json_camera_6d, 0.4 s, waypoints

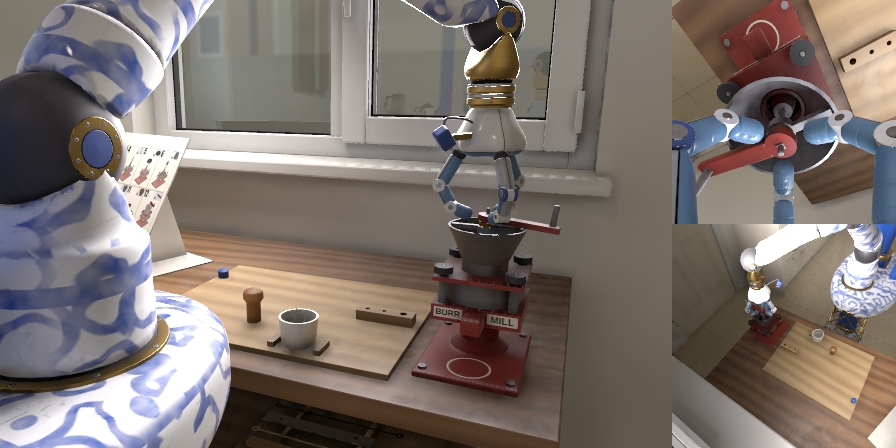R 203 -6 749, 2 97 22, -14 -22 97, 37, tips 0 -27 132, 23 13 132, -23 13 132. Camera 352, 0 -97 -23
{"arm": {"position": [0.203, -0.006, 0.749], "rotation": [-0.990, 0.054, -0.134, -0.142, -0.218, 0.966], "gripper": 0.037, "thumb": [0.000, -0.027, 0.132], "index": [0.023, 0.013, 0.132], "middle": [-0.023, 0.013, 0.132]}}

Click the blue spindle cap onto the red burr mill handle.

{"arm": {"position": [0.158, -0.026, 0.776], "rotation": [-0.990, 0.054, -0.133, -0.142, -0.218, 0.966], "gripper": 0.031, "thumb": [0.000, -0.024, 0.132], "index": [0.021, 0.012, 0.132], "middle": [-0.022, 0.012, 0.132]}}
